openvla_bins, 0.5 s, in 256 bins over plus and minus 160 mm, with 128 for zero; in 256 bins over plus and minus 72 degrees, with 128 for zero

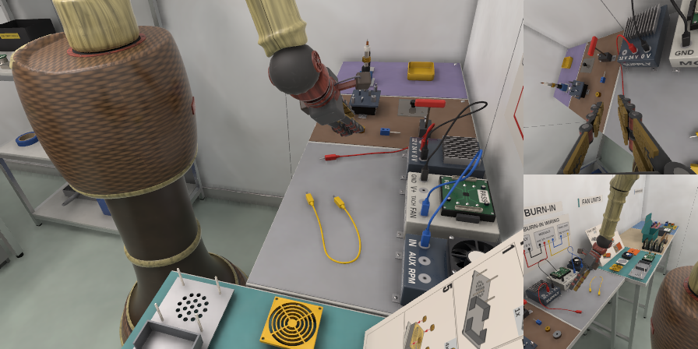R 197 -120 834, 52 18 84, 11 96 -28, 29. Base. Camera 541, -10 -81 -58

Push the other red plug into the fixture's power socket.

96 120 151 77 98 153 56 128 128 128
